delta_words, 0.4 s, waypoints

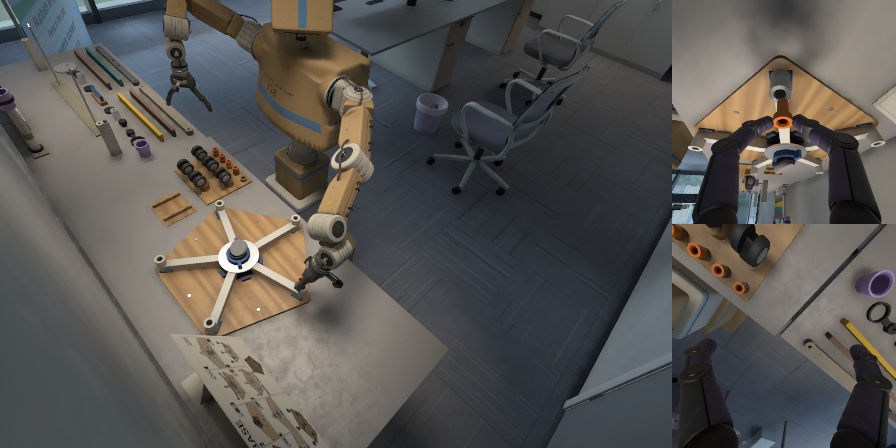R -518 878 1310, 0 100 1, -99 0 11, 126, tips 0 -85 140, 0 85 140. L -18 958 576, -36 91 19, -47 1 -88, 20, tips 0 17 146, 0 -19 146. Base. Camera 1067, 7 76 64, 100 -9 0

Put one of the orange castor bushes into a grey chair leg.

R right 0 tipaway 0t500499500i500500500 L right 5 down 9 away 2 tipright 1 close 15t500495498i500506498 B500500500
